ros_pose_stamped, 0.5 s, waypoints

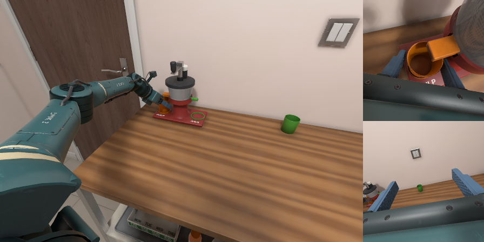R 368 -262 478, 97 24 -7, 24 -97 1, 110. L 665 542 59, 68 -16 -71, -24 -97 -1, 69. Base. Head 34 34. Camera 102 50 460, 68 47 -56, 57 -82 0
right_pose: {position: {x: 0.3676, y: -0.2618, z: 0.4783}, orientation: {x: -0.725, y: -0.092, z: -0.677, w: 0.082}}
right_gripper: {position: 0.1100}
left_pose: {position: {x: 0.6650, y: 0.5421, z: 0.0587}, orientation: {x: 0.918, y: -0.116, z: 0.376, w: 0.042}}
left_gripper: {position: 0.0694}
base: {forward: 0.0000, left: 0.0000, turn_left: 0.000}
head: {pan: 0.601, tilt: 0.600}

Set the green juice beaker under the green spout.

right_pose: {position: {x: 0.3675, y: -0.2619, z: 0.4785}, orientation: {x: -0.725, y: -0.093, z: -0.677, w: 0.081}}
left_pose: {position: {x: 0.6290, y: 0.5470, z: 0.0917}, orientation: {x: 0.919, y: -0.114, z: 0.375, w: 0.045}}
